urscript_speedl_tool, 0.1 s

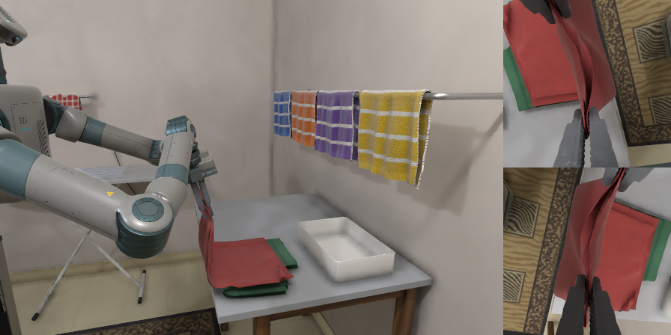R -138 366 890, 24 97 9, 90 -26 34, 7. L -171 366 1027, 26 97 4, -96 26 -12, 7. Base. Camera 1392, 0 24 97, 100 0 0

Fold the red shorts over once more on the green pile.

speedl(in_tool([0.000, 0.001, 0.000, 0.06, 0.01, 0.00]), a=5) # right
rq_move(246) # right
speedl(in_tool([0.000, -0.001, 0.000, -0.04, -0.01, 0.00]), a=5) # left
rq_move(247) # left
set_base([0.000, 0.000, 0.00])
